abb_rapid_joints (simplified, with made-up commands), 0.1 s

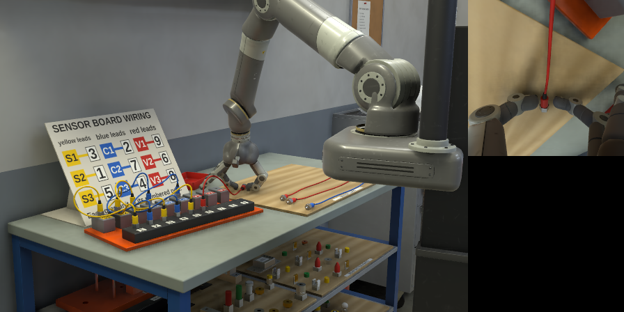R joints 20 53 -15 98 -4 23 -45, 555 -366 15, 6 -25 -97, 99 15 3, 24, tips 0 -25 158, 30 124 157, 0 23 160, -30 122 159. Torso joints 865. Base. Camera -159 1385 506, 38 -90 -20, -92 -39 1
MoveAbsJ [20.4,52.8,-14.8,97.8,-3.7,23.1,-44.6], v10, fine, tool0;
g_MoveTo 24.1;
Set_thumb [0.0,-24.8,157.6];
Set_index [30.3,124.2,157.3];
Set_middle [0.0,22.5,160.4];
Set_ring [-30.3,122.4,159.1];
Set_torso [865.4];
Set_base [0.0,0.0,0.0];

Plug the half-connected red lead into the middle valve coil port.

MoveAbsJ [20.5,53.4,-14.7,97.5,-3.5,22.7,-44.5], v30, fine, tool0;
g_MoveTo 24.2;
Set_thumb [0.0,-24.7,157.7];
Set_index [30.3,123.3,157.3];
Set_middle [0.0,23.3,159.7];
Set_ring [-30.3,125.1,156.4];
